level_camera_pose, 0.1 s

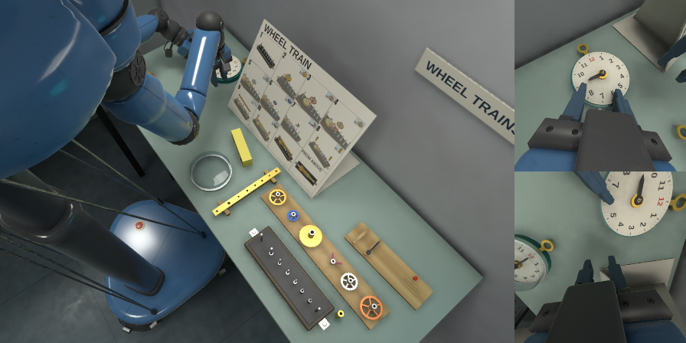R -140 874 826, 0 100 1, 79 -1 62, 30. L -179 913 954, 73 66 -15, -20 0 -98, 50. Base. Camera 955, -1 88 47, 100 1 0
R465719457500600501579499562030 L455728489573566485480500402050 B500500500

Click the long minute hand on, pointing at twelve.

R464719443500600500579500561030 L455729489573567485480500402050
